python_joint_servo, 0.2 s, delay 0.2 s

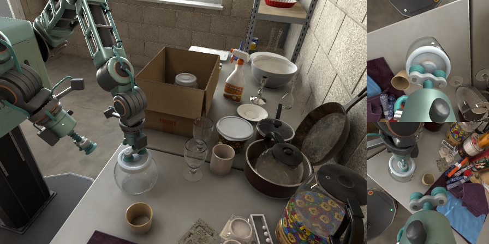R joints 155 25 42 136 40 3 127, 475 -154 1014, 56 13 -82, 76 -49 43, 40. L joints 132 -16 31 91 16 -39 -9, 525 -23 880, 0 -1 -100, 52 86 -1, 0. Torso joints 593. Camera 776 -494 1411, -17 78 -61, 96 26 6
right.servo_j([2.700, 0.436, 0.731, 2.375, 0.695, 0.059, 2.223])
right.gripper.move(0.040)
left.servo_j([2.310, -0.280, 0.541, 1.589, 0.277, -0.682, -0.156])
left.gripper.move(0.000)
torso.move(0.593)

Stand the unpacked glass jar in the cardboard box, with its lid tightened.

right.servo_j([2.702, 0.437, 0.731, 2.375, 0.695, 0.057, 2.222])
left.servo_j([2.278, -0.280, 0.546, 1.573, 0.300, -0.680, -0.171])
